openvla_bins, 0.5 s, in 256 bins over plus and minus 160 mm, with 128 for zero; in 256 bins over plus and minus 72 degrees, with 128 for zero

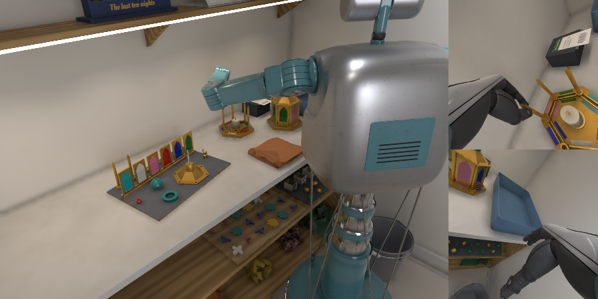R 694 -183 1432, 6 87 50, -8 -49 87, 96, tips 15 -12 123, 21 106 124, 4 106 125. L -10 -218 1591, 4 85 53, 21 51 -83, 0, tips 15 -38 124, 16 -58 125, 6 -45 63. Base. Camera 733, -6 -87 -50

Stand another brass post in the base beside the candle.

128 128 128 128 128 128 255 128 128 128 128 128 128 128 128 128 128 137 134 128 128 128 0 127 127 128 128 129 128 128 128 128 128 128 128
